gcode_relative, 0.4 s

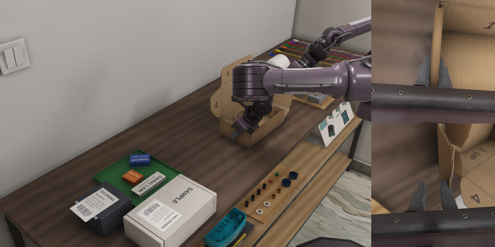R 494 -229 99, 44 49 -75, 7 82 57, 23. L 516 106 24, 50 -4 -87, -8 -100 1, 9. Base. Camera -77 1151 823, 53 -66 -53, -79 -62 -1

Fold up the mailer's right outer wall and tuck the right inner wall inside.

T1 G91 G1 X3.8 Y49.6 Z-0.7 A2.1 B-1.9 C-1.2 S68.6
T2 G91 G1 X0.0 Y0.0 Z0.0 A0.0 B0.0 C0.0 S7.7
